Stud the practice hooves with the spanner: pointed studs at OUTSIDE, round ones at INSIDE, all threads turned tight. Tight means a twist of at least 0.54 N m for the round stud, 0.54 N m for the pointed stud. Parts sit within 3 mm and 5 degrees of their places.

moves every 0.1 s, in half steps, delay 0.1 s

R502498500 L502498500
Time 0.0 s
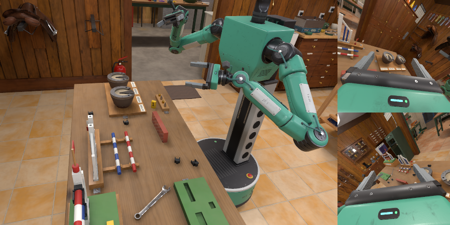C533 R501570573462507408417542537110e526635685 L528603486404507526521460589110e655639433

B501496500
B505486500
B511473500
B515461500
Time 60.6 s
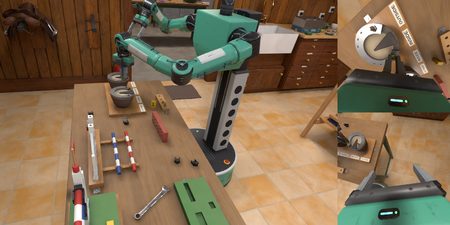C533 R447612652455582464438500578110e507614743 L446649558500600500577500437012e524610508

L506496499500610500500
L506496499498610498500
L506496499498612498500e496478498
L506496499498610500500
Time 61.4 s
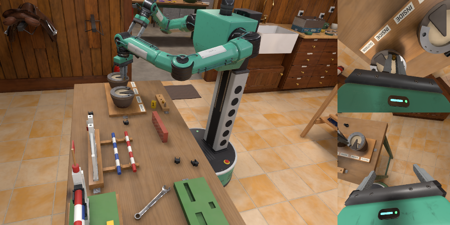C533 R447612652455582464438500578110e507614743 L446649558500600500429500429012e523603505

L506496499500610500500
L506496499498612498500
L504496498498610498500
L504496498500610500500e496484502
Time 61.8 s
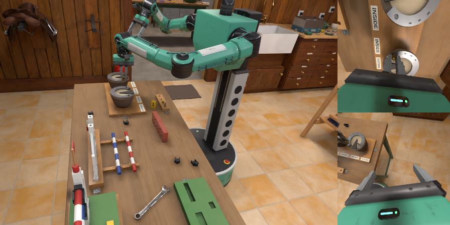C533 R447612652455582464438500578110e507614743 L446649558500600500400500505012e523601505

L504496498500610500500
L504496498498610500500
L504496498498608500500
L504496498500608500500
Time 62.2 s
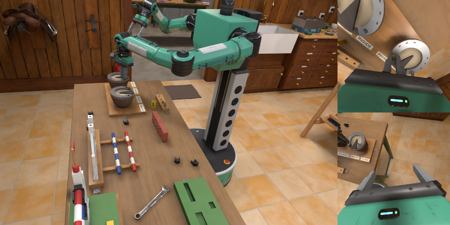C533 R447612652455582464438500578110e507614743 L446649558500600500437500578012e523598504

L504496498500610500500e498486500
L504496498500610500500
L504496498500604500500
L504496498500580500500
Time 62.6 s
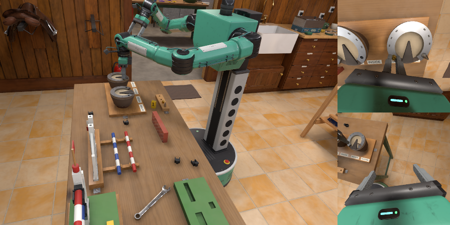C533 R447612652455582464438500578110e507614743 L446649558500600500515500599012e523596503

L504496500500552500510
L504496500500526500509
L504498498500508500500
L502500498
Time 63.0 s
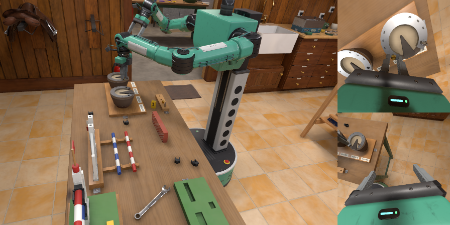C533 R448611652455582464438500578110e507614743 L447649558500600500539500592021e523596503

hold
hold
hold
L504496500500454500500e497500506
L504496500500408500500
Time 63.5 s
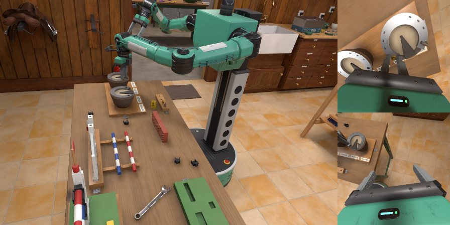C533 R447612652455582464438500578110e507614743 L446649558500600500534500594021e523596504

L502498498500392500500e497504506
L502500498500390500500
L502498498500390502500
L504498498500392502500
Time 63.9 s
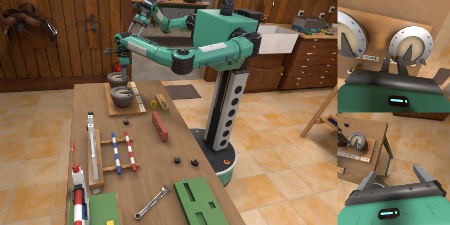C533 R447612652455582464438500578110e507614743 L446649558500600500454500589021e523598504

L504498498500392500500e500504504
L502498498500392500500
L502498500500392500500
L504498500502390500500
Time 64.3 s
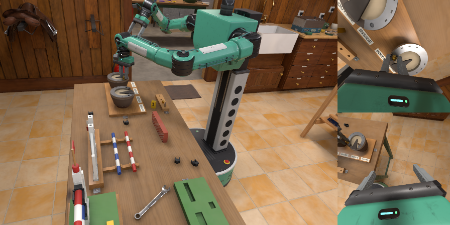C533 R448612652455582464438500578110e507614743 L446649558500600500403500526021e523600504

L504498498502392500500
L502498498500392500500e499506506
L502498500500392500500
L502496500500392500500
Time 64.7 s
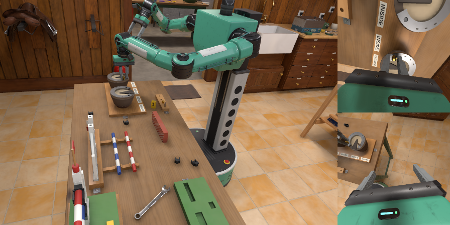C533 R447611652455582464438500578110e507614743 L447649558500600500411500454021e523602505

L504500500500392500500
L504498498500392500500
L504498498500392500500e499512508
L502498500500392502500
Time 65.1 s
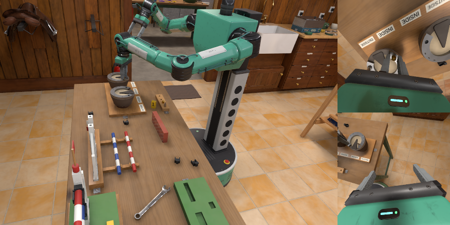C533 R447612652455582464438500578110e507614743 L447649558501600500484500401021e523606506

L502498500500390502500
L504498498502390500500e499514508
L502498496500392500500
L502498498500392500500
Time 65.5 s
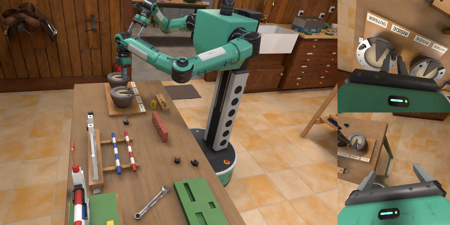C533 R447612652455582464438500578110e507614743 L446649558500600500563500422021e524609507

L504500500500392500500
L504498500500396502500e501516510
L502498500500414502500
L502498498500438500500
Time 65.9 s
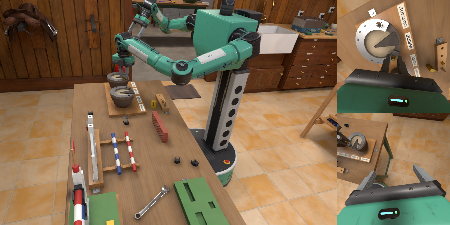C533 R447612652455582464438500578110e507614743 L446649558500600500600500491021e524613510

L504498498500466500500
hold
hold
L502498498500500500479
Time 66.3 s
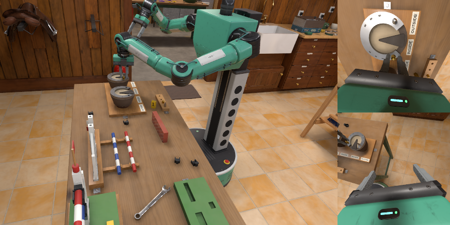C533 R447612652455582464438500578110e507614743 L447649558500600500599500513021e524614510

hold
hold
hold
hold
hold
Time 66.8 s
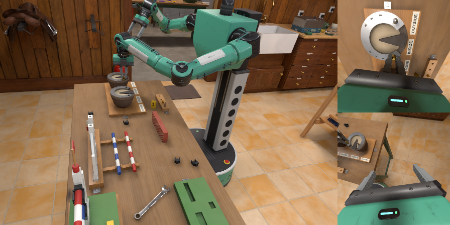C533 R447612652455582464438500578110e507614743 L446649558500600500599500513012e524614510

L504498500500546500500
L504498500500594500500
L504498500500608500500e497476490
L506498501500610498500
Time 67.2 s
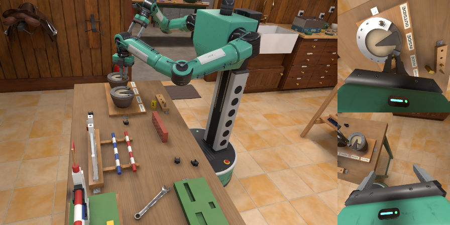C533 R447612652455582464438500578110e507614743 L446649558500600500591500459012e524611508

L506498501500610498500
L506498501500610498500
L506498501500610500500
L506498499500610500500e494476495
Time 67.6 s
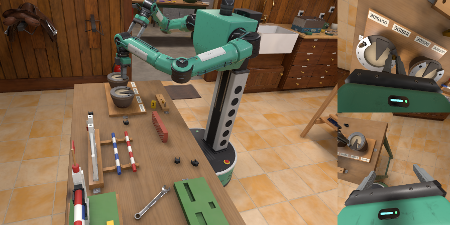C533 R447612652455582464438500578110e507614743 L446649558499600500531500405012e524608507

L506498499498610498500
L506498499498610498500
L506498499498610498500
L506498499498610500500
